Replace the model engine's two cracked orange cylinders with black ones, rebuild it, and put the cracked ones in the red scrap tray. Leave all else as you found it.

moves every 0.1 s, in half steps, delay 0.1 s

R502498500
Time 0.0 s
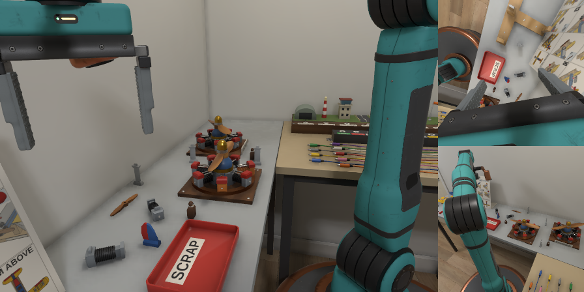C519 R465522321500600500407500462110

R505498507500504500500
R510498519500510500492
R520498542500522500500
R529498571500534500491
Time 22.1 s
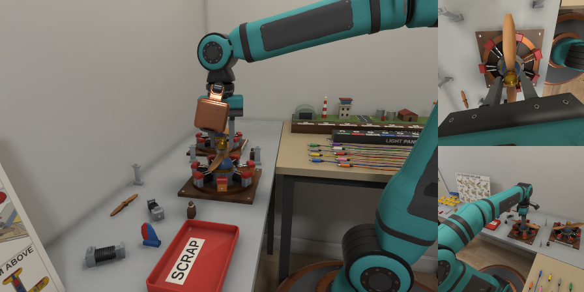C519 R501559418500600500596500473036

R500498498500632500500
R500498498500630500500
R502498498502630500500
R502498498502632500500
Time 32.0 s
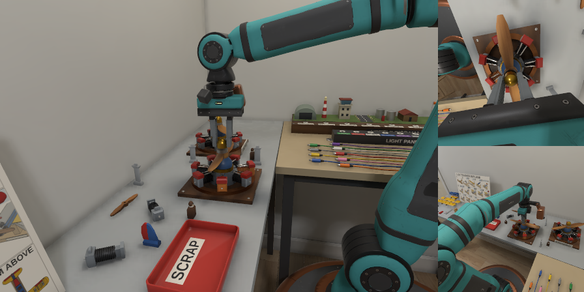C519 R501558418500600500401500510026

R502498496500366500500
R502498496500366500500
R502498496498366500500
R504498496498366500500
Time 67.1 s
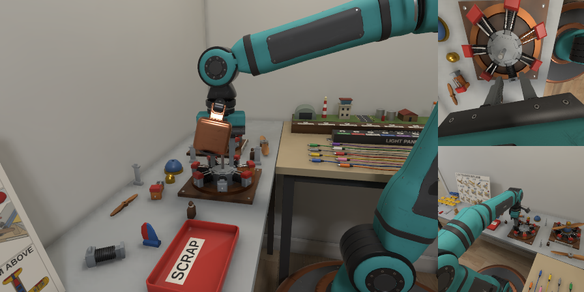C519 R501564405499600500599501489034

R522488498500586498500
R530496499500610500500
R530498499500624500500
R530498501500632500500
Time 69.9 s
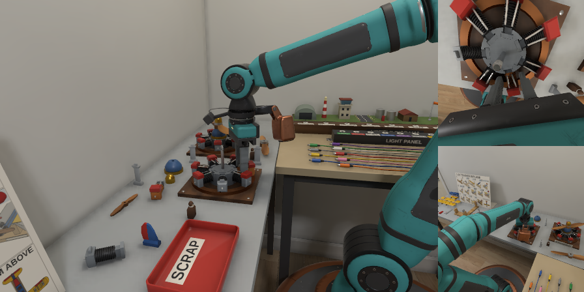C519 R514577421500600500482500598034

R502508498500500500466
hold
R500498498
hold
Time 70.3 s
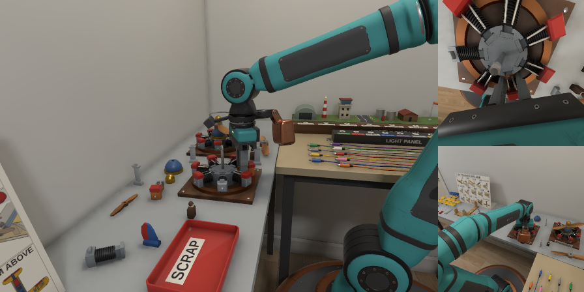C519 R514579421500600500482500598021

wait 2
R500482498
R500466498
R500442498
R502428496500498500500
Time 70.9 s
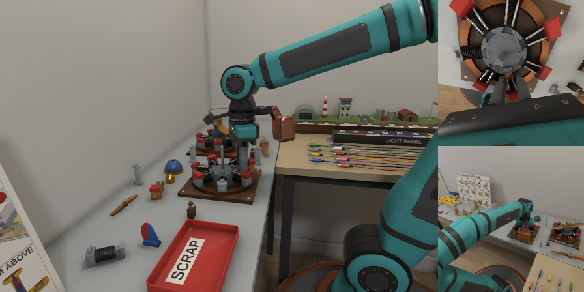C519 R514574421500600500482500598021

R508416483500488500500
R516420461500474500500
R521438426500450500500
R522462396500428500500
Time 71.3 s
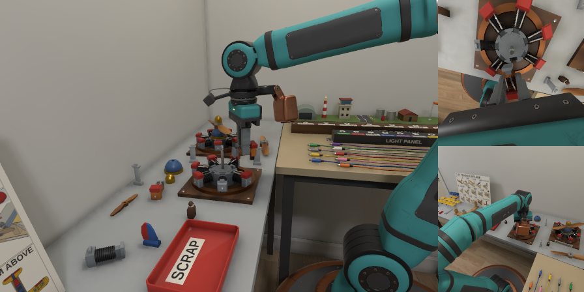C519 R516562417500600500472500596021

R510484378500414500500
R494498375498408500500
R474518377498408500500
R455542381498408500500
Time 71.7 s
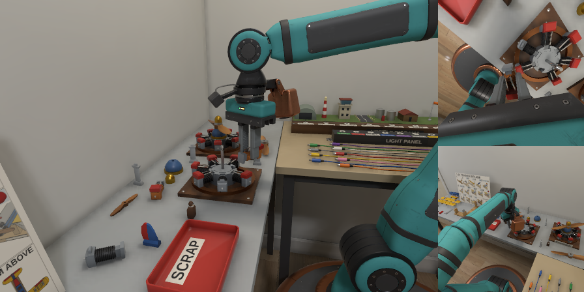C519 R517559396500600501429500570021

R446570396498420500500
R449592423498438500500
R462598452498462500500
R480588476498480502500
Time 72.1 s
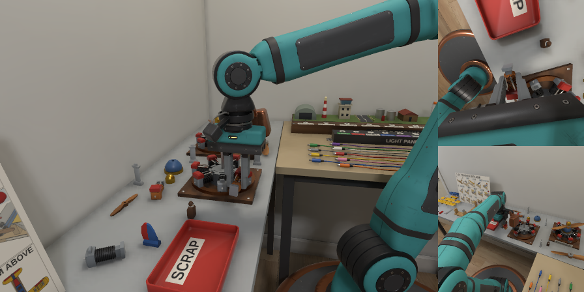C519 R508571380501600501405501531021

R493566489
R500544496
R502524498
R502512500
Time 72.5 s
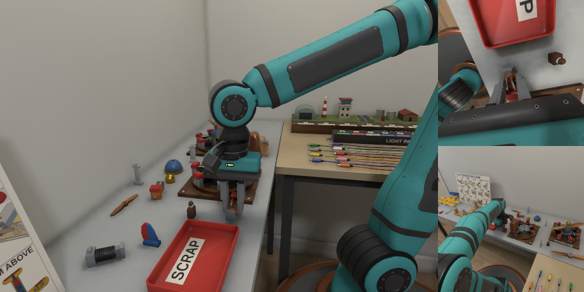C519 R506583378500600500403500526021

R500504500500500500515
hold
hold
hold
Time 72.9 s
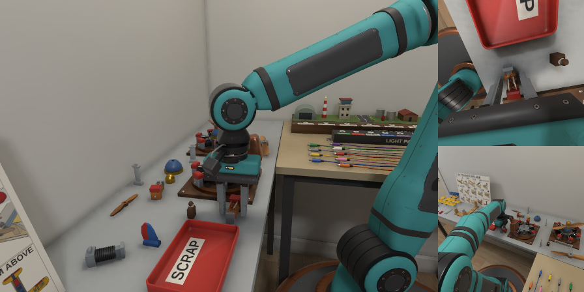C519 R506584378500600500403500526036

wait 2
R502482498
R502464498
R502432498
R498410498502498498516
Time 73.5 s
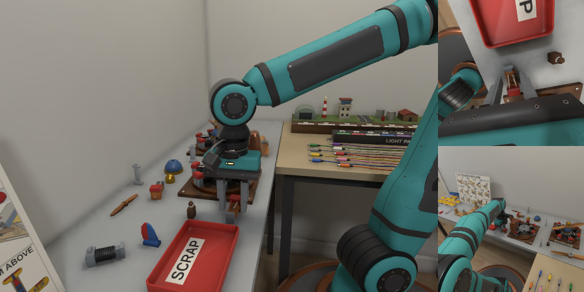C519 R506580378500600500403500526036

R485394490502484498500
R468396481504466498500
R437418466506434501500
R410446453508406501500
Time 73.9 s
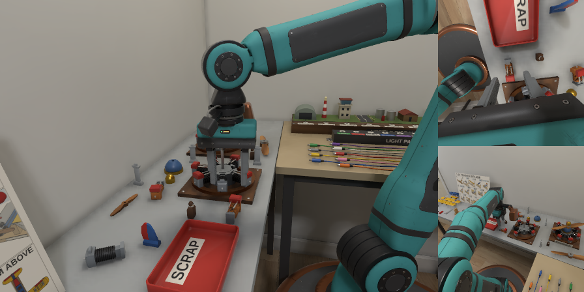C519 R501561376500600502400500508052

R387474441510380501500
R374490433510368503500
R370498431509362507500
R370500429507360509500
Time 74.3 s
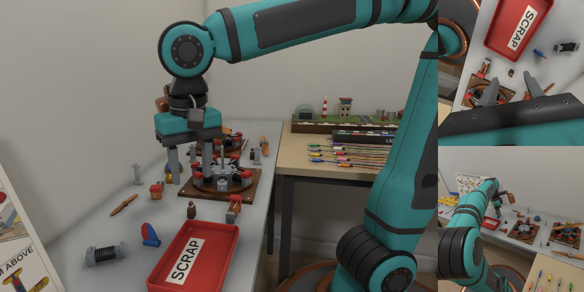C519 R483557367497600506417501445052

R372500431505362511500
R376500434503366512500
R389500441499380512500
R407504449499398510500
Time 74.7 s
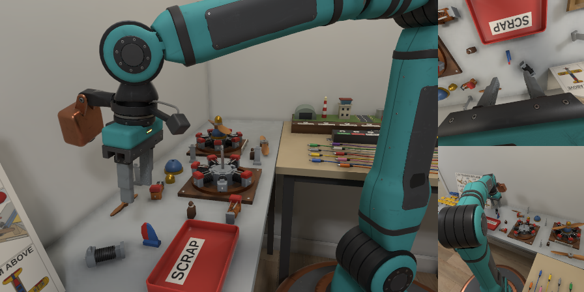C519 R460558355487599503485501401052

R433524463497428508500
R458550476497454506500
R483572490498478504500
R494578495
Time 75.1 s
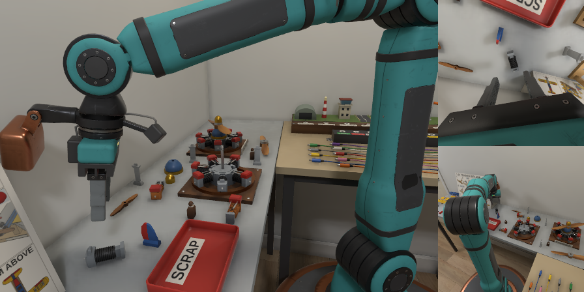C519 R449563349484599496528500404052

R500564498
R502544498
R504522500
hold
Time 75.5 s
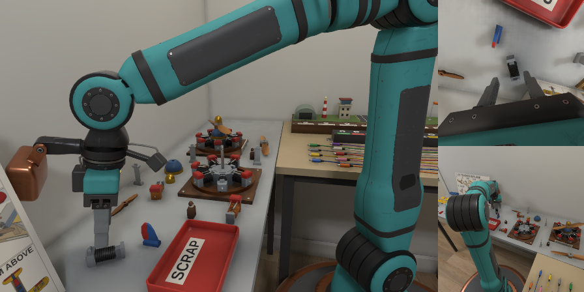C519 R448574349483598495530500404052

hold
hold
R502508500
R502522500
R502536500
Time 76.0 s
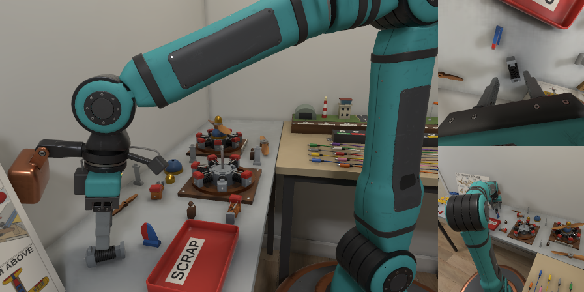C519 R448575349483598495529500404052

R504542500500498500500
R504534500
R502522500
R502510498
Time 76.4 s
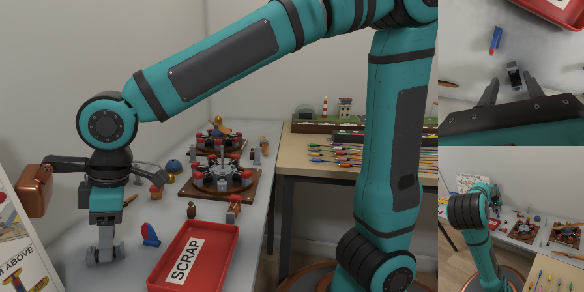C519 R448582349483598495530500405052

hold
hold
hold
R502496500500500500460
R502498500500500500460
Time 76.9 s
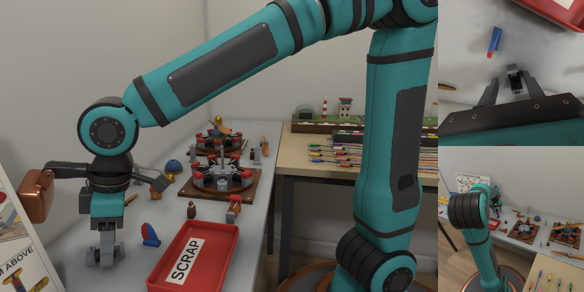C519 R448584349483598495530500405052

R502498500500500500460
R502498498500500500469
hold
hold
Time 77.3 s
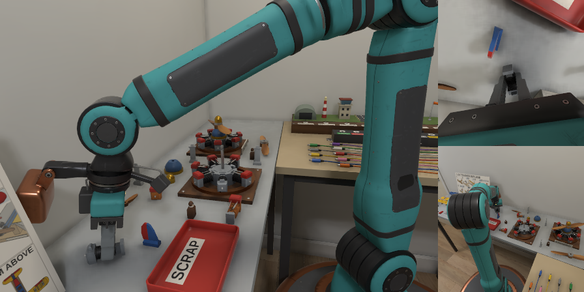C519 R448584349483598495530500405021

R502498500
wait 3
R502482498
R502462498
R502432498
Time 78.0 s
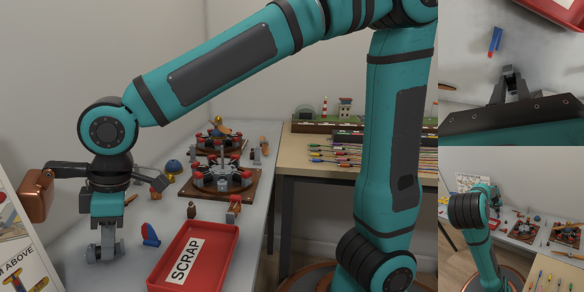C519 R448583349484598495530500405021

R502408500
R502392500
R504386502500504500500
R513384511500516500500
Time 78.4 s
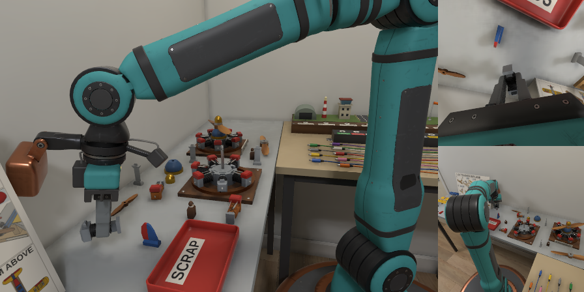C519 R448569349483598495530500405021

R526388525500536500500
R549404551500566500500
R569426573502594500500
R585456593502618500500
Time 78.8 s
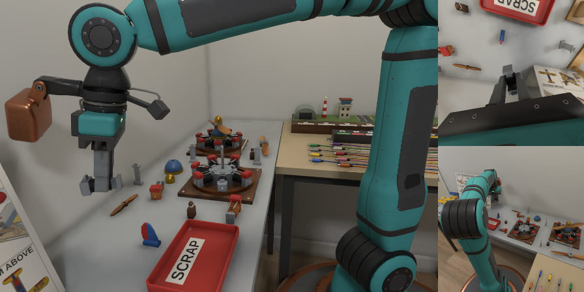C519 R453549355483598499504499400021

R595480600502632500500
R598494606502638498500
R600500606502640498500
R600500608502640498500
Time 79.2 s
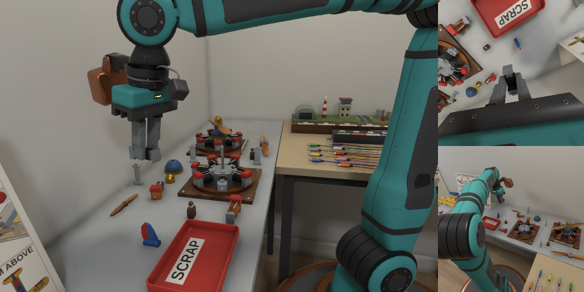C519 R468545370486598510439499420021

R600500608502642498500
R600500608502642498500
R600500606502642498500
R600500606502640496500
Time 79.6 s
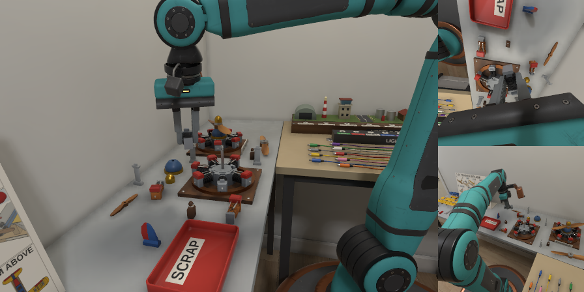C519 R487545392500599517400499506021

R600500606500640498500
R596508604500636498500
R591522597500628498500
R575550580502606496500
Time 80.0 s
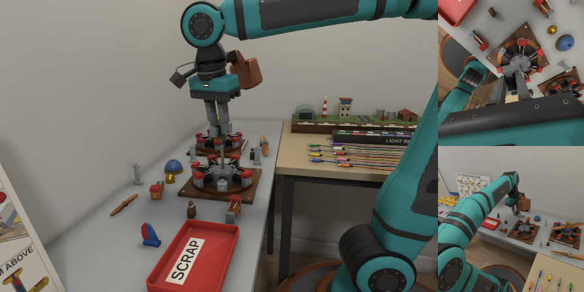C519 R505545410513599510438500579021

R556576560502580496500
R533598535502548498500
R516604518500524500500
R506594505
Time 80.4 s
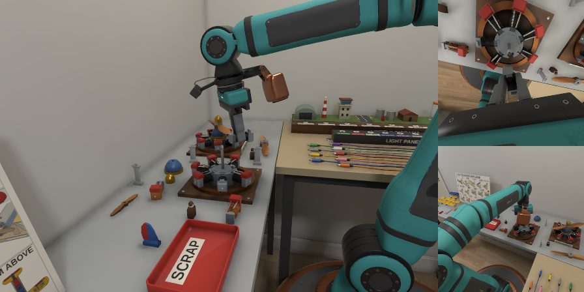C519 R513556420517598504478500598021

R502576500
R502552498
R502534498
R502516498
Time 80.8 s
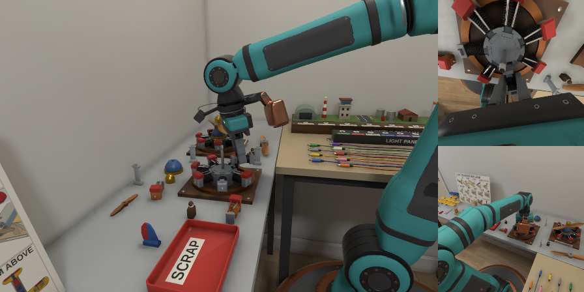C519 R514571421517598503482501598021

hold
hold
hold
R500512498
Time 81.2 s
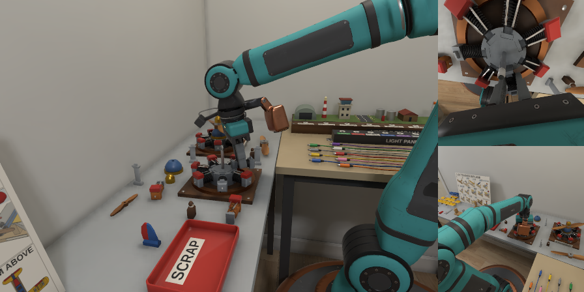C519 R514574421517599503482500598021

R500524498
R500530498
R502522498
R502512498
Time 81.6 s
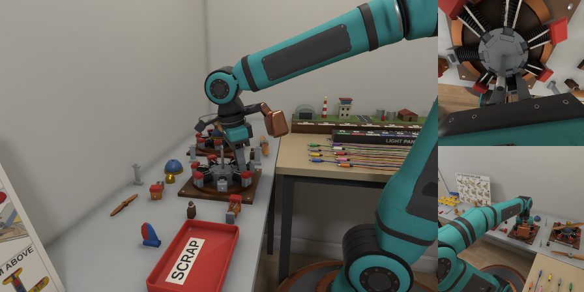C519 R514578421517598503482500598021

R502506498500500500511
hold
hold
hold
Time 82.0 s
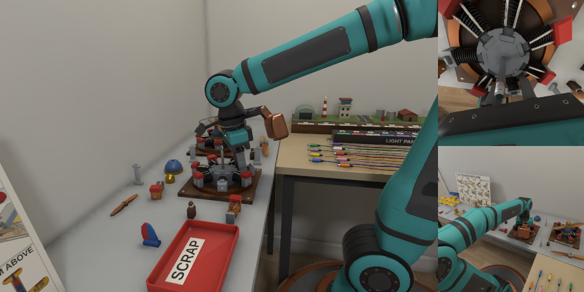C519 R514579421517598503482500598032

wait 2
R500482498
R500462500
R500432500
R500412502500498500540
R491406509500490502500
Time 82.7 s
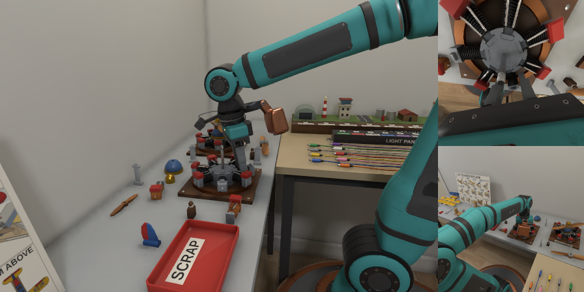C519 R514574421517598503482500598032

R480418522500478502500
R458448542500456504500
R434474558497436506500
R409492569495416510500
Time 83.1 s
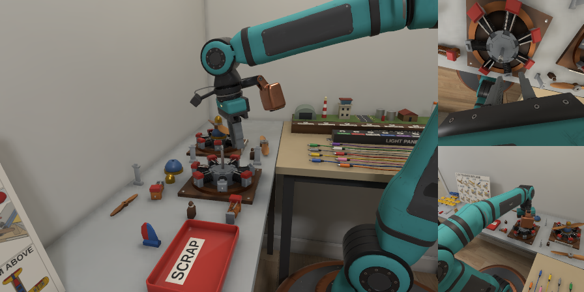C519 R511559424515599504470500595032

R389498571493402511500
R375498562493394511500
R369500547491392509500
R368500531491396507500
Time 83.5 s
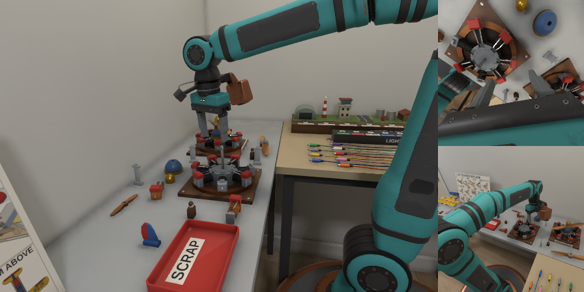C519 R490558438506600506418501558072

R374504518489404505500
R391518503491422505500
R416538498494440503500
R448560495496462502500
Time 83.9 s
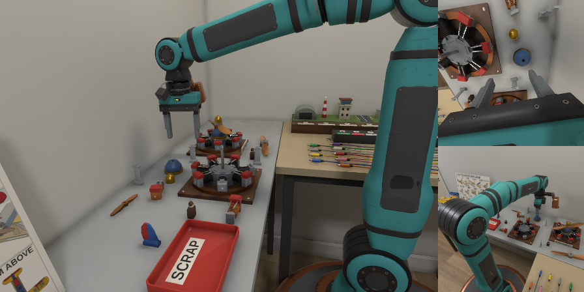C519 R471560441501600502401501510072

R472570495498480502500
R490562497
R498542498500498502500
R502520498
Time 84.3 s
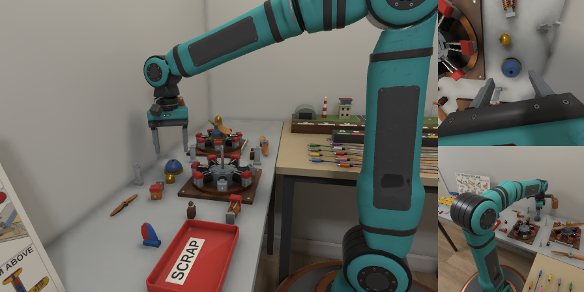C519 R463571441501600500400501493072

hold
hold
hold
R502514498
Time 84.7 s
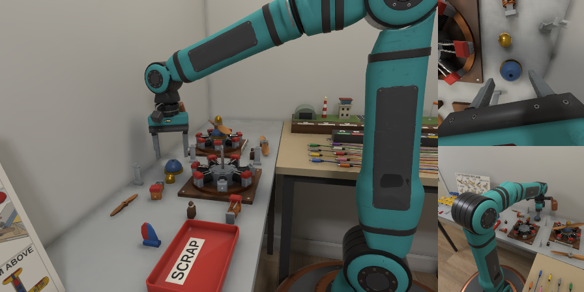C519 R463574441500600500400500493072

R502530498
R502548498
R502552498
R502542500
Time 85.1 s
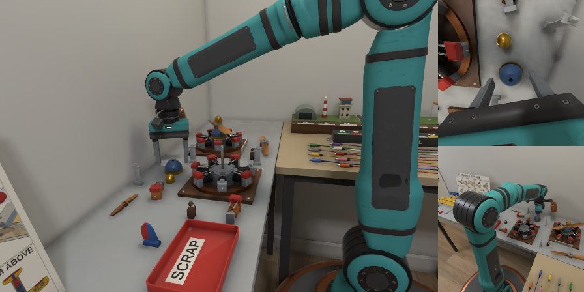C519 R463580441501600500400500493072

R502528498
R502512500
hold
hold
